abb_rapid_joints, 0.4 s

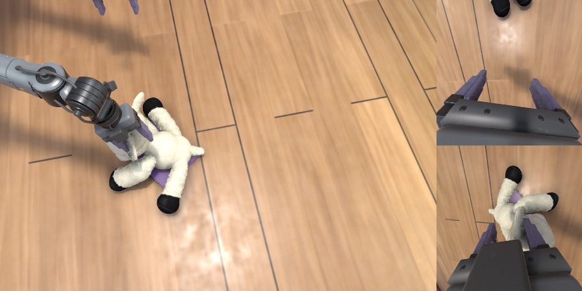R joints -11 -8 27 101 5 -69 51, 379 -415 228, 29 -14 -95, -95 -13 -27, 60. L joints -1 -3 -30 96 0 -91 106, 385 10 269, 5 -9 -99, -97 25 -8, 94. Torso joints 44. Base. Camera 511 -808 1052, 8 37 -92, 98 -21 0
T_ROB_R: MoveAbsJ [-11.0,-8.1,26.8,101.3,4.7,-69.0,51.1], vmax, fine, tool0;
T_ROB_R: g_MoveTo 60.1;
T_ROB_L: MoveAbsJ [-1.1,-3.0,-30.2,95.6,-0.3,-90.8,105.8], vmax, fine, tool0;
T_ROB_L: g_MoveTo 94.0;
Set_torso [44.2];
Set_base [0.0,0.0,0.0];

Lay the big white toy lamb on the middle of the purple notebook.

T_ROB_R: MoveAbsJ [-15.6,-9.2,24.9,113.2,6.4,-76.3,50.8], vmax, fine, tool0;
T_ROB_R: g_MoveTo 94.0;
T_ROB_L: MoveAbsJ [-1.1,-3.0,-30.3,95.6,-0.3,-90.8,105.8], vmax, fine, tool0;
Set_base [0.2,-0.2,0.0];
